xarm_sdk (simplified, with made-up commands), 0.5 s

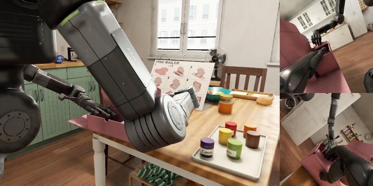R 412 -102 71, 13 53 -84, -26 83 49, 48, tips 15 15 124, 21 79 126, 4 79 125, -12 79 122, -27 81 109. L 386 113 2, -16 -48 -87, -12 88 -46, 27, tips 53 -105 74, 26 -141 100, 4 -154 101, -17 -145 98, -40 -122 86. Base. Camera -186 -553 353, 78 58 -22, 60 -80 1
right.set_servo_cartesian([412.4, -101.7, 71.2, 149.6, 14.1, -171.0])
right.set_gripper_position(428)
right.move_thumb(15.1, 15.3, 124.3)
right.move_index(21.0, 78.7, 125.5)
right.move_middle(4.2, 78.6, 125.3)
right.move_ring(-12.0, 78.9, 121.7)
right.move_little(-27.2, 80.9, 109.3)
left.set_servo_cartesian([386.4, 113.2, 2.0, -151.9, -11.2, -178.4])
left.set_gripper_position(241)
left.move_thumb(53.0, -105.0, 74.4)
left.move_index(26.4, -140.8, 100.4)
left.move_middle(4.2, -153.8, 101.5)
left.move_ring(-17.5, -145.0, 97.9)
left.move_little(-40.1, -122.2, 85.8)
base.move(0.0, 0.0, 0.0)

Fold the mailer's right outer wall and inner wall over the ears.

right.set_servo_cartesian([422.4, -85.2, 59.3, 171.5, 11.3, -168.5])
right.set_gripper_position(417)
right.move_thumb(14.7, 17.0, 123.9)
right.move_index(21.0, 78.9, 125.5)
right.move_ring(-12.0, 79.0, 121.7)
right.move_little(-27.2, 81.1, 109.3)
left.set_servo_cartesian([385.3, 113.4, -1.1, -152.0, -11.9, -178.4])
left.set_gripper_position(245)
left.move_thumb(55.7, -104.1, 74.3)
left.move_index(26.3, -143.0, 96.3)
left.move_middle(4.2, -153.2, 101.9)
left.move_ring(-17.4, -144.3, 98.1)
left.move_little(-40.1, -123.0, 84.4)
base.move(0.0, -0.1, 0.0)
